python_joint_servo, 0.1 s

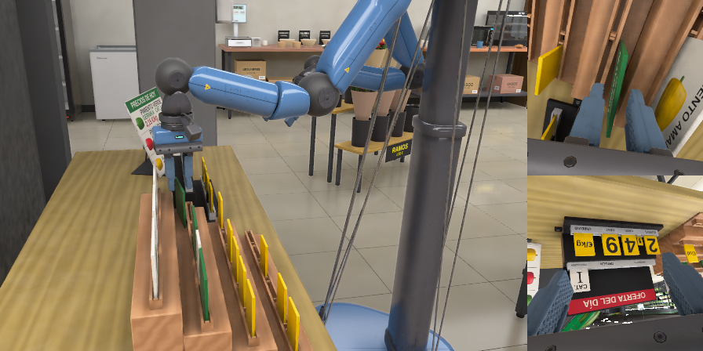R joints 1 -35 135 35 -65 -47, 345 -105 1058, 55 51 -66, -66 75 2, 94. L joints 19 28 77 0 -105 -90, 569 390 1027, 0 0 -100, 94 34 0, 26. Torso joints 840. Base. Camera 401 1322 1383, -1 -94 -34, -100 1 2
right.servo_j([0.024, -0.613, 2.355, 0.619, -1.135, -0.827])
right.gripper.move(0.094)
left.servo_j([0.340, 0.492, 1.345, -0.004, -1.841, -1.567])
left.gripper.move(0.026)
torso.move(0.840)
base.move(0.000, 0.000, 0.000)

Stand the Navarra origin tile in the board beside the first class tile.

left.servo_j([0.340, 0.487, 1.322, -0.004, -1.810, -1.567])
left.gripper.move(0.024)
